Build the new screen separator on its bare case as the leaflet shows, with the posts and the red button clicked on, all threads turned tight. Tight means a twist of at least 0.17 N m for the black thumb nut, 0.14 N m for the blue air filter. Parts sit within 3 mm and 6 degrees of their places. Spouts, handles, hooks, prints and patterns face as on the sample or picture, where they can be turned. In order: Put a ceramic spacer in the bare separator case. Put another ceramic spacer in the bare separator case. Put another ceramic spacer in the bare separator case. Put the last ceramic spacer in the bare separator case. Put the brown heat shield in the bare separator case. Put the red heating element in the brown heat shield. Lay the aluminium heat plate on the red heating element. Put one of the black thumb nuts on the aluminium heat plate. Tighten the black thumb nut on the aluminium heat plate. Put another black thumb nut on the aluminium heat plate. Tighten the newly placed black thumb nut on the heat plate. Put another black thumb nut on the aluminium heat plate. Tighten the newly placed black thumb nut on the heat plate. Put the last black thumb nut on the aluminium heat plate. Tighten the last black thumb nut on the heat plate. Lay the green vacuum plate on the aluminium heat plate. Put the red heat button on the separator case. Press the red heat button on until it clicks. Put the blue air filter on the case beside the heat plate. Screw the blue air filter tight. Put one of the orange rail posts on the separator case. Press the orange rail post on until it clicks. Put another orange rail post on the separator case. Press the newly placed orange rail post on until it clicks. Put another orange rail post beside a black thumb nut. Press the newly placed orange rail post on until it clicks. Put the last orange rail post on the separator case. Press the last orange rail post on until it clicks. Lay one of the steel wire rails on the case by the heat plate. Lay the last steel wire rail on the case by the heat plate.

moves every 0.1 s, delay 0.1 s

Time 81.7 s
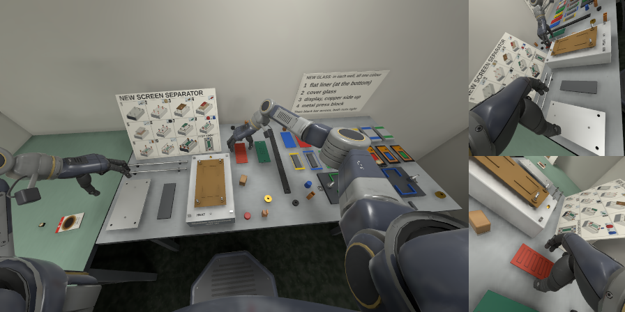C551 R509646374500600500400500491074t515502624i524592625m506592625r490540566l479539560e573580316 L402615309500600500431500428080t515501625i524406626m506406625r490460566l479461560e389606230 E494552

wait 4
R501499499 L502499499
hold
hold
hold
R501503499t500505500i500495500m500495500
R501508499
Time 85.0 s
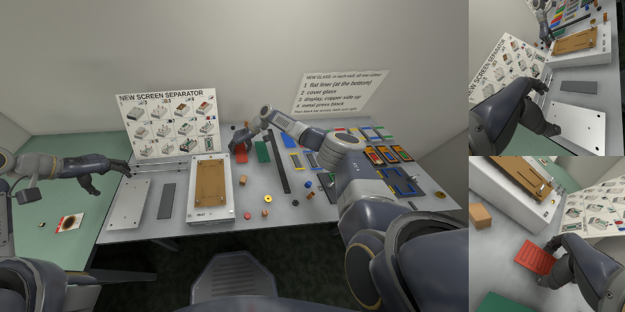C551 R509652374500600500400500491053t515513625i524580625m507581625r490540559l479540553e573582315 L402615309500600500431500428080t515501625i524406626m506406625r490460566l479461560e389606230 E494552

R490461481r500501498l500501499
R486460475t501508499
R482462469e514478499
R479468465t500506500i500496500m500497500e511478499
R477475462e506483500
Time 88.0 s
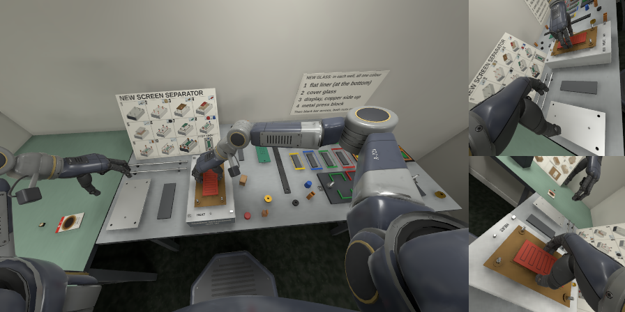C551 R478632324500600500400500491053t515513625i524580626m507581625r490542559l479540554e578565317 L402615309500600500431500428080t515501625i524406626m506406625r490460566l479461560e389606230 E494552

R501497499499501499500t501511499r500501498l500501498
R500496500498502499500t501509499i500495499m500496499
R500498500t500507500m500497500
R501501499t500506500i500496500m500498500
Rr499500501l500500501
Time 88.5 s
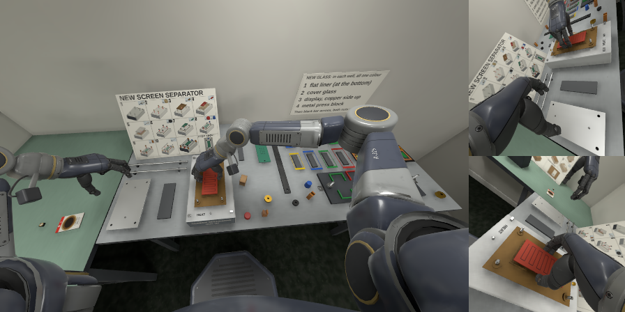C551 R478631324501600498400501493052t515513624i524580625m506580625r490543557l478541552e578564317 L403615309500600500431500428080t515501625i524406626m506406625r490460566l479461560e389606230 E494552

R501500499
Rt500508500r500499501
Rt500509499m500497500
hold
R501499499501499500500t501508499r500501499l501500499
R501498499501498501500t501506499l501500500
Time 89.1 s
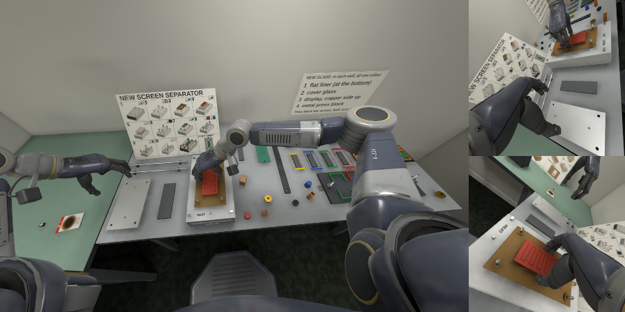C551 R478632324501600498400501493052t515513625i524580626m506581626r490542558l478541553e578565317 L402615309500600500431500428080t515501625i524406626m506406625r490460566l479461560e389606230 E494552

R501499498t501505500i500497500m500498500r500500501
R501501499t500504500l500499501
R501501499r500499502l500499502
Rt500506499i499496499m500498499
Rt500508499m500497499
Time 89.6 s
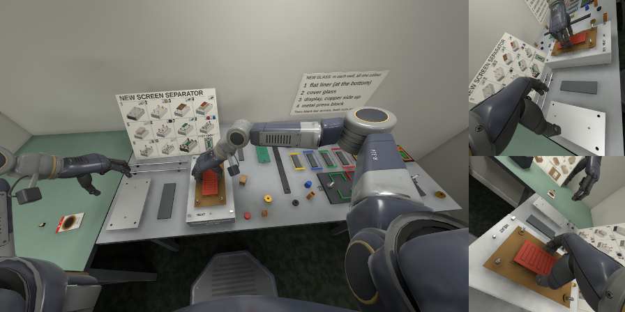C551 R477632324500600498400500491053t515512625i524580626m506581626r490542559l478541553e578566317 L402615309500600500431500428080t515501625i524406626m506406625r490460566l479461560e389606230 E494552

Ri499496499r500500499l500500499
Rt501506500i500497500
Rt500502500i500499500m500499500r500500499l501500500
R501499499t500499500i500501500m500501500r500500501l500500501
Rt500498500i500502500m500503500
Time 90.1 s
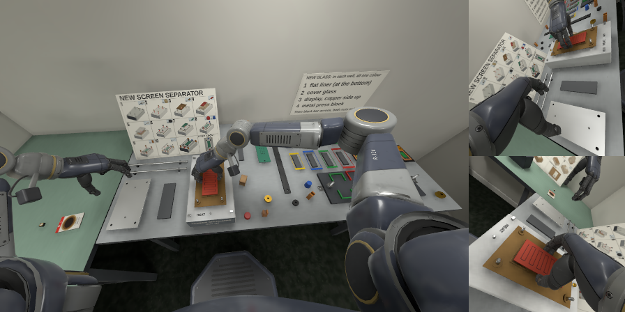C551 R478632324500600498400500491053t515513624i523580625m506581625r490541559l478540553e578566317 L402615309500600500431500428080t515501625i524406626m506406625r490460566l479461560e389606230 E494552

R501498499t500497500i500503500m500504500
R501495499t500496500i500505500m500505500r500500501
R501491499m500503500r500500502l500500502
R501485499e501491500
R501482499r500500502e500487501
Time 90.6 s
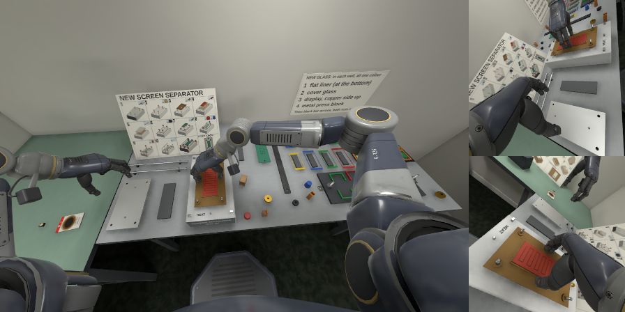C551 R478630324500600499400500491062t515508624i523586625m506586625r490541561l478540555e578565317 L402615309500600500431500428080t515501625i524406626m506406625r490460566l479461560e389606230 E494552

R501484499r500500502l500500502
R501489499
R501494500r500500502
Rr500500502l501500501
Rr500499503l501499502
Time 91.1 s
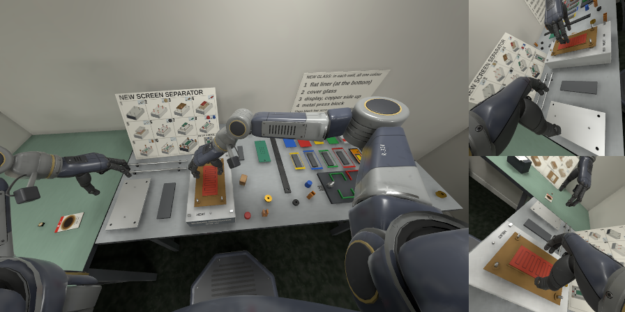C551 R478623324501600498400500491064t515508624i523586625m506586625r490541563l478540558e579559317 L403614309500600500431500428080t515501625i524406626m506406625r490460566l479461560e388606231 E494552

Rr500499501
R500499498r500499501 Lt500496500i500503500m500504500
R497498497 L501501501500498501500i500504500m500505500
R492497495500502501500 L500503503499496501500t500496500i500504500m500505500
R482497491500504502500 L499507505498492502500t500496500i500504500m500505500
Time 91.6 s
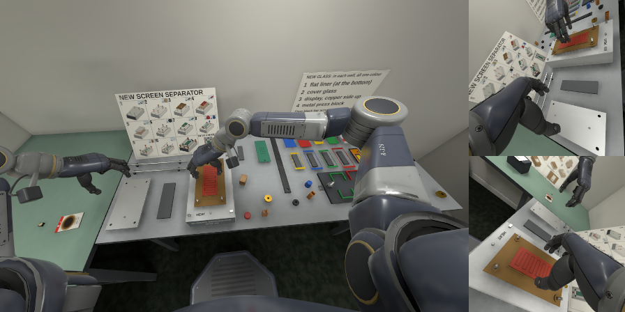C551 R476622323500600498400500492064t515508624i523586625m506586625r490540566l479539560e578559317 L402614310500600500432500427073t515498625i524409626m506410625r490460566l479461560e388606231 E494552

R472498486501505502500 L497512508498488503500t500496500i500504500m500503500
R462499481501507503500e468486508 L497515512497485504500t500499500i500499500m500501500
R455501478500509504500e460485508 L496517513497483504500t501489500i500505500m500506500r500500499l500500499
R453505477500510504500e454489506 L496517513497482504500t500498500i500502500m500501500r500501500l500501500
R453508476501510504500e452494503 L496518514496482504500t500491500i500505500m500505500r500500499l500500499
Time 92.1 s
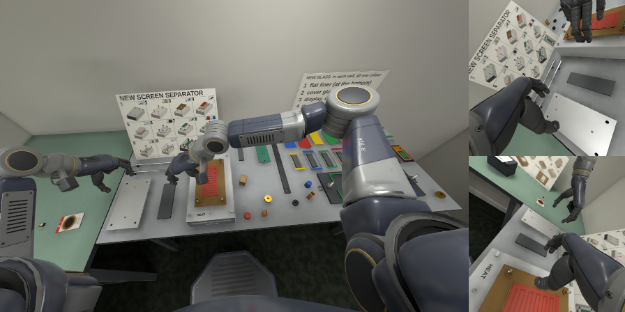C551 R457624314495600499400495505064t515508624i523586625m506586625r490540566l479539560e564555320 L400624316495600493454492412060t515490625i524414626m506416625r490460566l478461559e390609232 E494552

R454511476501509504500e451503500 L496518514496482504500t500504500i500499500m500497500r500500501l501500500
R455511478501509504500e452511497 L496517514496482503500
R463510482501508504500e460512495 L496518514495483503500l500500501
R473508486501506503500 L496519514495483503500
R477506488501505503500 L496518513496483503500
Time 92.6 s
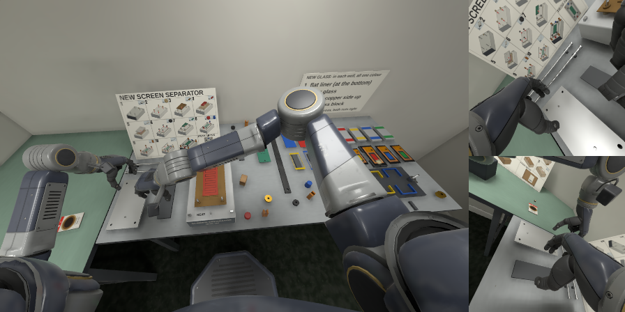C551 R433628303489599502403489520064t515508624i523586625m506586625r490540566l479539560e538556320 L397633324493598482486481403064t515492625i524414626m506414625r490460566l479461560e391609237 E494552

R475507487501505503500 L497518512496485502500
R467509483501507503500e464517487 L498517508497489501500
R458511479501509503500e456520481 L498515505499493501500
R454513476502509504500e453521475 L499510502500496501500
R454514476502509504500e454521470 L501506500
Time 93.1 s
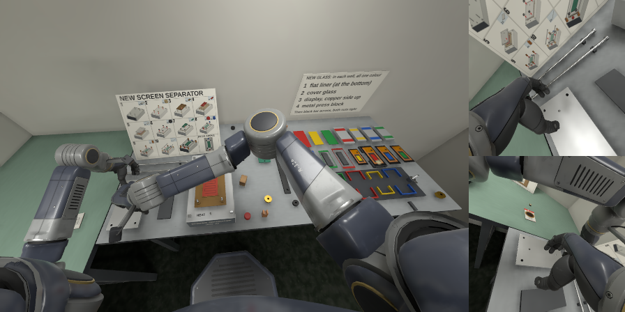C551 R414634294484599505407484532064t515508624i523586625m506586625r490540566l479539560e520565314 L395643329496597475508475403064t515493625i524414626m506414625r490460566l478461560e393611243 E494552

R457513479502509504500e455517466
R462515481502508503500
R471514486501506503500
R482512490501504502500 L501499499
R492509495
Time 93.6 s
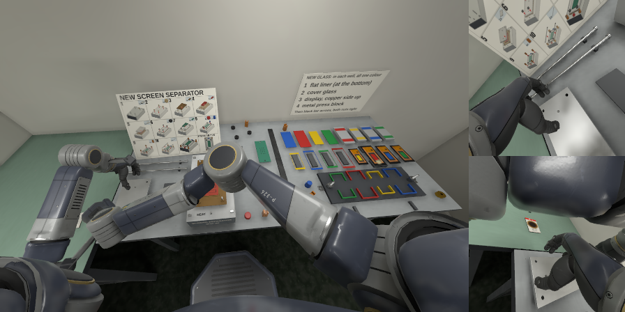C551 R394642285480598510413478544064t515508624i523586625m506586625r490540566l479539560e499574297 L396644329495597475509475403064t515493625i524414626m506414625r490460566l478461560e394612243 E494552

R498505498
R501502500
hold
hold
R500503500 L501503499
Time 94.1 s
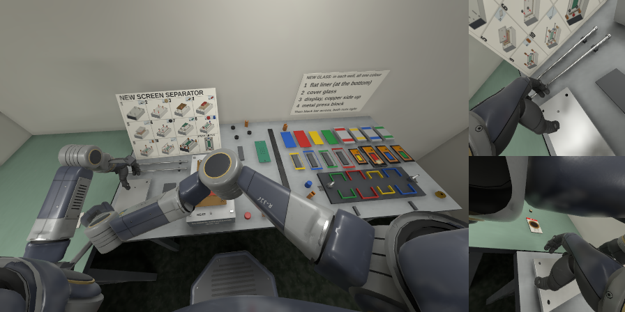C551 R392644284480597510413477544064t515508624i523586625m506586625r490540566l479539560e497577293 L396644329495597475509475403064t515493625i524414626m506414625r490460566l478461560e394612243 E494552

R500507501500501501500 L501507499
R500511501 L501511499
R501513500 L501513499e502502497
R501512499 L501511498
R501508500 L501508498
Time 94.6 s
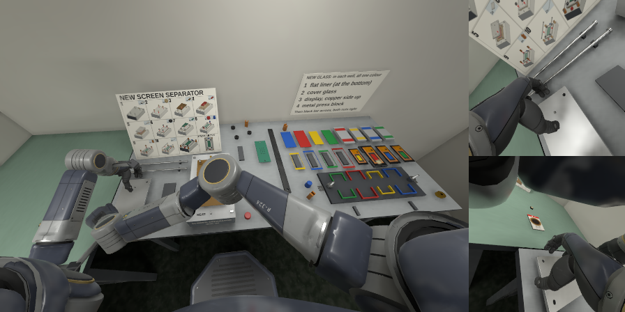C551 R392650285479597510414477545064t515508624i523586625m506586625r490540566l479539560e496580292 L396649329495597475509475403064t515493625i524414626m506414625r490460566l478461560e395613242 E494552

R501504501 L502504497500500500500
R501501502 L502500496
R501500505 L502499493
R501500508 L501500491
R500500509e499497500 L501500491
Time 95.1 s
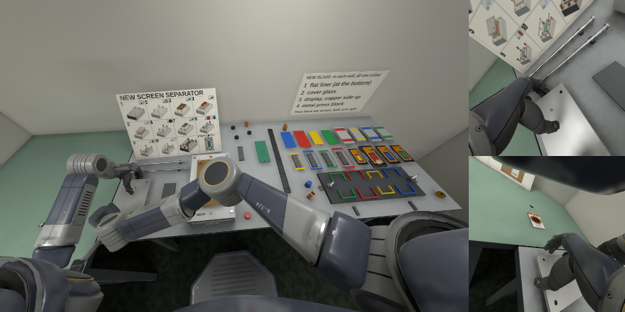C551 R391651287479597510414477545064t516507624i523586625m506586625r490540566l479539560e496581291 L396651327495597475509475403065t515493625i524413626m506413625r490460566l478461560e396615240 E494552

R500500509501500500500 L501500491
R501500507t495503500 L501500493i500504500m500504500
Rt493505500 Li500507500m500506500
Rt491507500 Li499509500m500508500
Rt490508500 Li499510500m500509500
Rt489508500 Li499511500m500510500
Rt488509500 Li499512501m500511500
R502497505t487510500 L501497496m500512500
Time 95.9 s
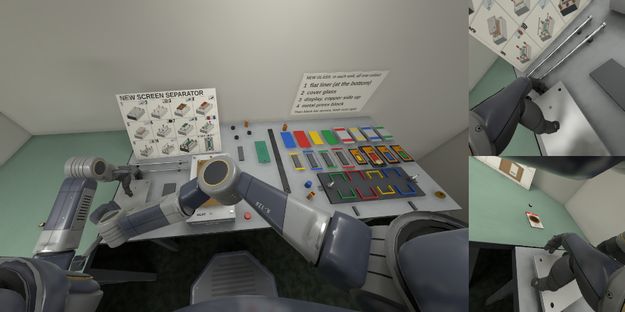C551 R391651288480597510414478545068t521503624i523586625m506586625r490540566l479539560e496580291 L396651325495597476509476403069t515493625i524409625m506409625r490460566l478461560e397616237 E494552

R502492506t486511499 L501492496i499513500m500512499
R506483508t486512499 L505484497m500512499
R511474509t485513499 L511476498i500513500
R520470511t484514499 L520472499i500513500m500512499
R528470513t484515498e521480527 L527472500m500512498
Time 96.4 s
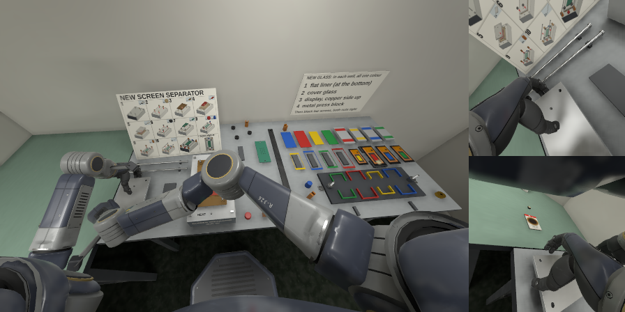C551 R393646288479597509414477546068t520503624i523586625m506586625r490540566l479539560e499578295 L398645325495597476509476403067t515493625i524411625m506412626r490460566l478461560e396614239 E494552

R534473514t483515498 L533476502
R537478515t483516498 L537480502i499513500m499512498e496492521
R538481516t482516498 L539483502i498514499m499512498
R540483516t482517497e534488523 L540486502
R540483516e535487521 L540486502m500513498
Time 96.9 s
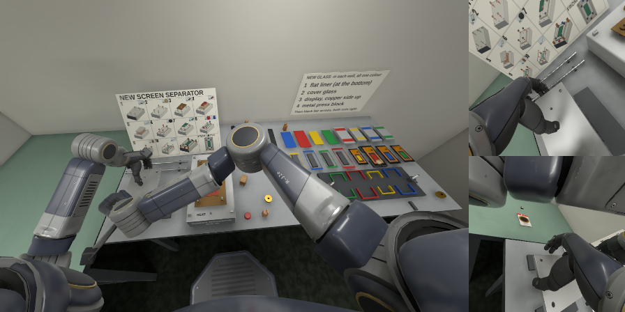C551 R410634290479597509414477546067t518504624i523586625m506586625r490540566l479539560e512570309 L415633328495597476509477403066t515493625i524412625m506412625r490460566l478461560e394610250 E494552

R540483516t482518497e536486519 L541486501
R541484516e537484517 L542486501
R542483516t481518497 L542486501i499514500
R542484516 L542486501498500500500i499515500
R540484516e541485510 L542487501m500513498
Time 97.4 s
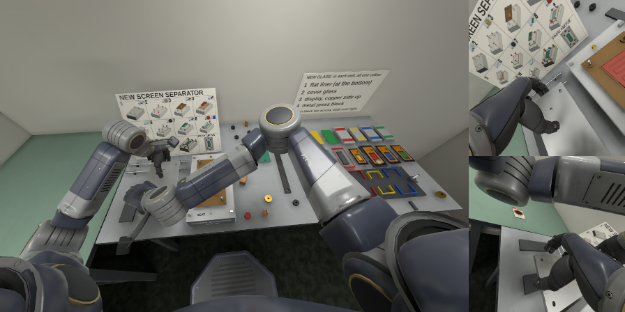C551 R431626294479597509414477546066t517506624i523586625m506586625r490540566l479539560e531564318 L436625332495597476509477403066t515493625i523412625m506413625r490460566l478461560e397606266 E494552

R540486516t481518496 L542488501
R541488516t481519496e545485505 L542490501m500514498e517489531
R542491516e547485502 L543493500i500516499e514483532
R542492516t481519496e548486499 L543495500e515481530
R541493516t480519496e549487496 L543496500i499517499e522486527
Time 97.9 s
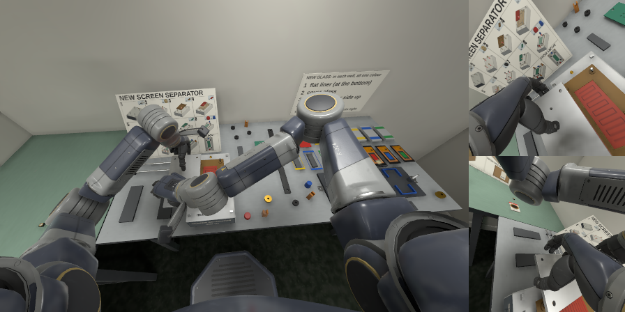C551 R453621298479597509414477546065t516506624i523586625m506586625r490540566l479539560e552559321 L457620336495597476510476403066t515493625i524412625m506412625r490460566l478461560e405599283 E494552

R539495516e548487492 L542498500e526492523
R532500514 L535502498m499515498e523496517
R524504512 L526507496
R512505511 L515508495i499518499
R504505510 L506507493i499518498
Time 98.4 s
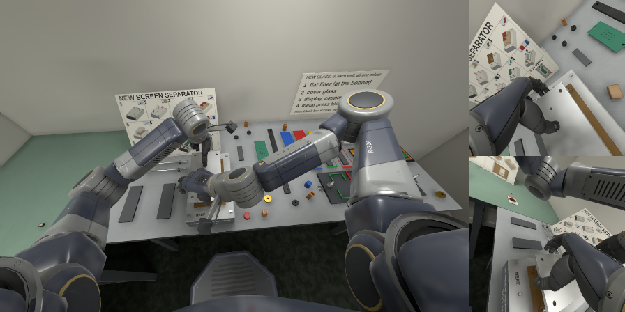C551 R470621301479597509414477546065t516507624i523586625m506586625r490540566l479539560e572557318 L474620340495597476510476403066t515493625i524412625m506413625r490460566l478461560e415595294 E494552

Rt482519496 L502505492
Li498518498
Rt482520496 L503501492
Lm500515498
Rt483520496
R500499509 L503502493i499518499
R500501510502499500500 L504504493497502500500m500515497
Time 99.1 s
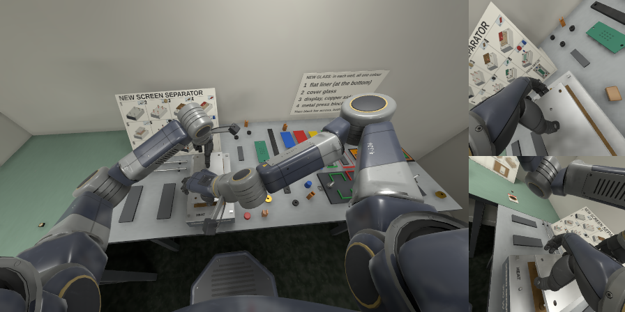C551 R472622301479597508414478546065t516507624i523586625m506586625r490540566l479539560e573558318 L476621340495597476510477403065t515493625i523413625m506413625r490460566l478461560e416596294 E494552

R500501510501500500500 L504505493
R501501511 L504506493497502500500
Rt483519496
Rt484519496
R500498509
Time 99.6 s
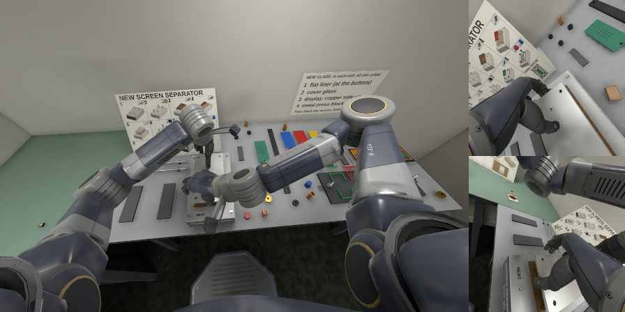C551 R472624301479598507415478547064t516507624i523586625m506586625r490540566l479539560e574560318 L476623341495597475509475404064t515493625i524414625m506414625r490460566l478461560e416596293 E494552

Rt484519497 Lm499514498
hold
L503501492
R501500510 L503503492
R501502510502499499500 L503505492498500499500m500514498
R501503509 L503506492
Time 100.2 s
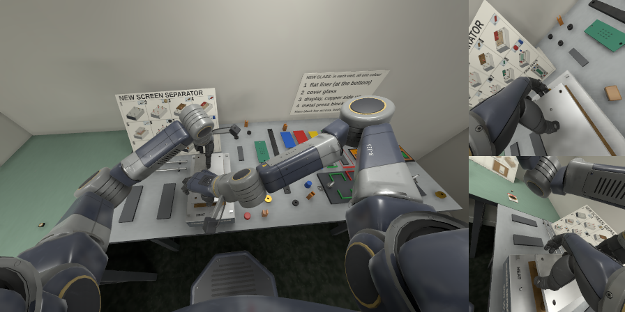C551 R471624301479598507414478547063t517508625i523586625m506586625r490540566l479539560e574560318 L476624341495597475509475403064t515493625i524414625m506414625r490460566l478461560e416596293 E494552

R501503509 L502506492
R501505509t483518496 L502507492
R500507509 L503509492498501500500
R500507509 L503510492
R501507509t484517497 L502510492i499517499
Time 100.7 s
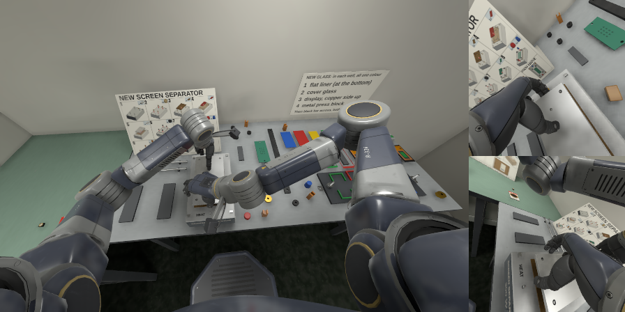C551 R472628301480598506414479547063t517508624i523586625m506586625r490540566l479539560e574563318 L476627341496597474509475404064t515493625i524414625m506414625r490460566l478461560e416598292 E494552

R501506509 L502508492
R501505510 L503508492
R500504510t483515497 Lm500513499
Lm500513499
hold
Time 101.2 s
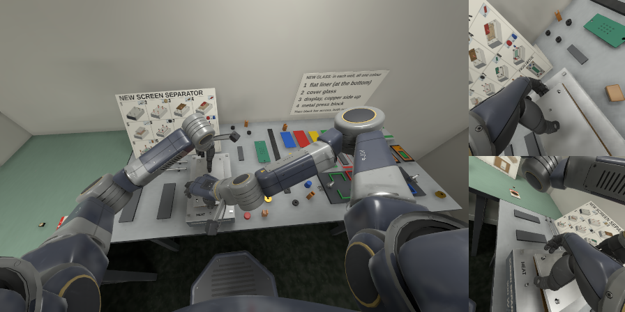C551 R472631302480598506414479547063t517508624i523586625m506586625r490540566l479539560e574566318 L476630341496597475509475404063t515493625i524415625m506415625r490460566l478461560e416600291 E494552

Rt483516497 Lm500512499
R501498508t483511498i500504500m500504500 Lt500505500i499510501m501507500
R501498505503499500500t482502499i500511500m500511500e500493500 L502502496t500511500i499502502m501499501
R501498501t482501499 L502502500i499500502m501497501
R502498497t483500498 L501500503i499500501m500496501
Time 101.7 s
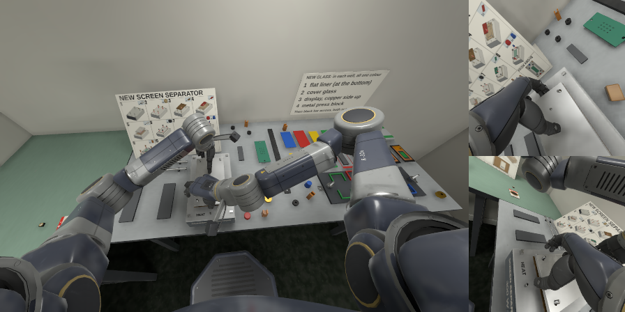C551 R472631302479598507414478547073t514506625i523594625m507594625r490540566l479539560e574566318 L476631341496596474509474404074t515501625i523412627m507412626r490460566l478461560e417600291 E494552

R503499496t486499498 L501499506i500498500m500495500
R502497498t491497498 L501498505i500496499m500493499
R501495500t495496499 L500495502i501492499m500494499
R500489500t499496499 L500488500i501493499
R500483499t501497500 L500483499i500495499e500489507
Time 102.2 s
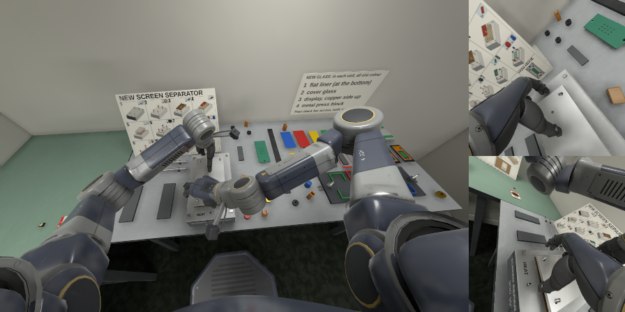C551 R472629300480598508414478546082t504500624i523597625m507597625r490540566l479539560e574566318 L476629343496596473508473404084t515504625i524406627m507404625r490460566l478461560e417599292 E494552

R500481499t504498500 L500482499
R500485499t509498501 L500484499
R501491499t509498501 L501491499
hold
Rt503500500
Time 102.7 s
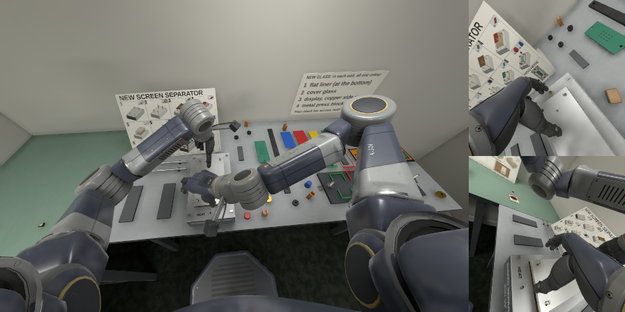C551 R472622300480598509414478546086t513496624i523597625m507597625r490540566l479539560e574559318 L476622343496596473508473404086t515504625i523403626m507403625r490460566l478461560e417595295 E494552

hold
Rt501500500
hold
R499500498 L499499498
hold
R499500499
hold
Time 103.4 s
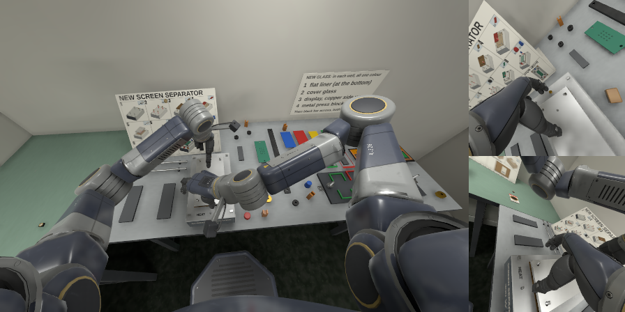C551 R472622300480598509414478546086t515496624i523597625m507597625r490540566l479539560e574560318 L476622343496596473508473404086t515504625i523403626m507403625r490460566l478461560e417595295 E494552

hold
L499500499
L495499497500502500500
L489497494501504500500
L479495489503507500500
L470494484504510499500
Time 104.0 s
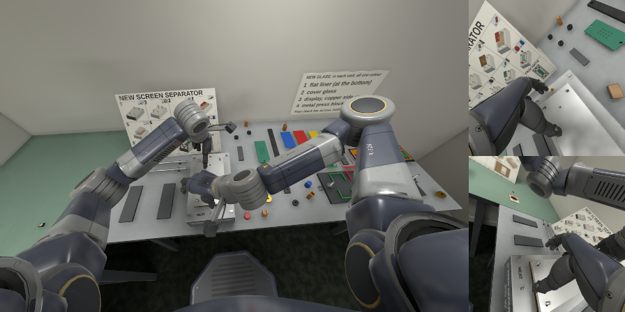C551 R472622300480598508414478546086t515496625i523597625m507597625r490540566l479539560e574560318 L474622342495596473506474404086t515504625i523403626m507403625r490460566l478461560e415595293 E494552

L460493480504513498500e463508466
L454493477504515498500e461508457
L451494476504516498500e465511449
L451494476505516498500e471512445
L452494476505516498500
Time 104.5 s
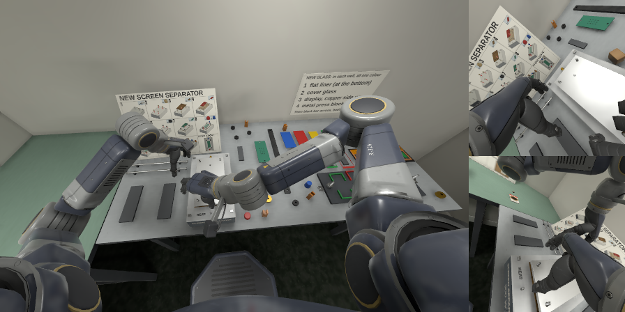C551 R472622300480598509414478546086t515496625i523597625m507597625r490540566l479539560e574560318 L449619331493598484478483404086t515504625i523403626m507403625r490460566l478461560e396601273 E494552

L453494477504516498500
L452494477503516497500
L451494477503516497500
L450494476504516497500
L452495477504516497500e497500466
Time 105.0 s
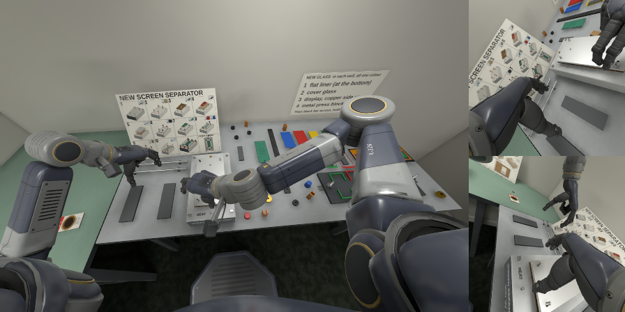C551 R472622300480598508414478546086t515496625i523597625m507597625r490540566l479539560e574560318 L423616319495600494449493414086t515504625i523403626m507403625r490460566l478461560e389607244 E494552

L457496480503515497500e496496476
L465497483502512497500e497495485
L476498488501509498500
L486498492500505500500
L494499496500502500500
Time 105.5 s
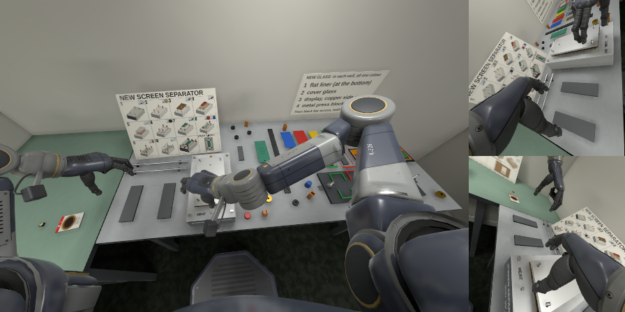C551 R472622300480598509414478546086t515496625i523597625m507597625r490540566l479539560e574559318 L403614310500600500431500427086t515504625i523403626m507403625r490460566l478461560e388606231 E494552

hold
hold
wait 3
L502499500
hold
L502499499
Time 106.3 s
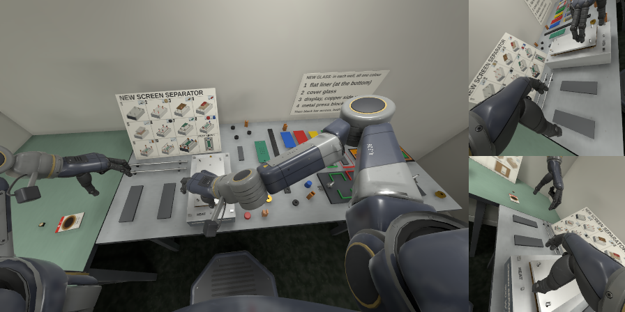C551 R472622300480598509414478546086t515496625i523597625m507597625r490540566l479539560e574560318 L403614310500600500431500428086t515504625i523403626m507403625r490460566l478461560e388606231 E494552

hold
hold
R501497499
R501494499
R501492499e500489500
R502493499
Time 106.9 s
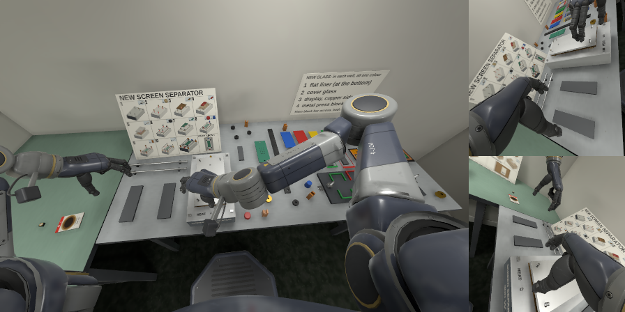C551 R472621300480598509414478546086t515496625i523597625m507597625r490540566l479539560e574559318 L403614310500600500431500428086t515504625i523403626m507403625r490460566l478461560e388606231 E494552

R501495499
hold
hold
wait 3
R502500500
hold
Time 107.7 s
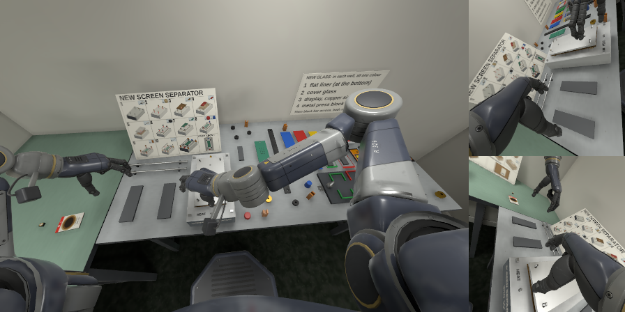C551 R472619300480598509414478546086t515496625i523597625m507597625r490540566l479539560e574556318 L403614310500600500431500428086t515504625i523403626m507403625r490460566l478461560e388606231 E494552

R502499499
hold
hold
B501500500
B508496500
B521489500
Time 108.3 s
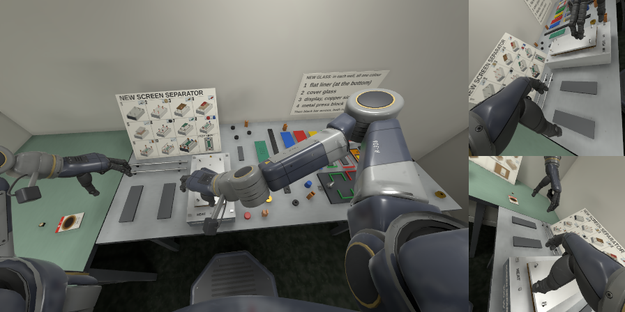C551 R472619300480598509414478546086t515496625i523597625m507597625r490540566l479539560e575556318 L403614310500600500431500428086t515504625i523403626m507403625r490460566l478461560e388606231 E494552

B534482500
B542478500
B543478500
B538481500
B528486500
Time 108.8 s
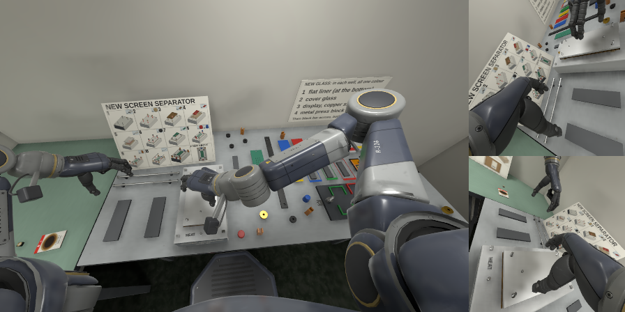C552 R473619300479598508414478546086t515496625i523597625m507597625r490540566l479539560e575556317 L403614310500600500431500428086t515504625i523403626m507403625r490460566l478461560e388606230 E494552

B514493500
hold
hold
hold
hold
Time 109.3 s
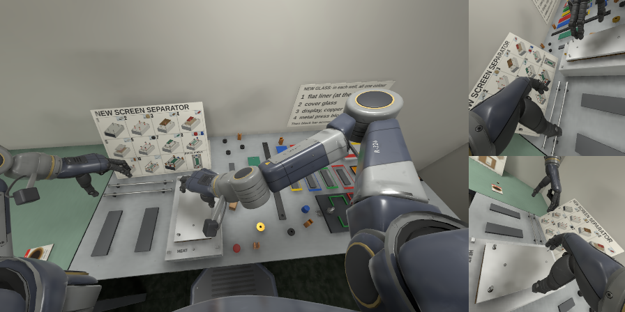C551 R472619299479597508414478546086t515496625i523597625m507597625r490540566l479539560e574556317 L403614309500600500431500428086t515504625i523403626m507403625r490460566l478461560e388606229 E494552

hold
hold
hold
hold
hold
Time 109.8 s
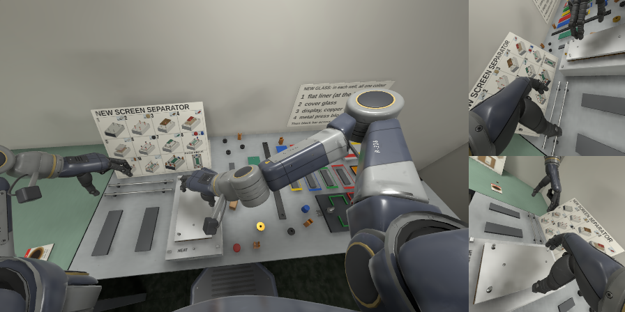C551 R472619300480598508414478546086t515496625i523597625m507597625r490540566l479539560e574556318 L403614309500600500431500428086t515504625i523403626m507403625r490460566l478461560e388606230 E494552

hold
Re505510500
Re507526498
Re510534497
Re508536495
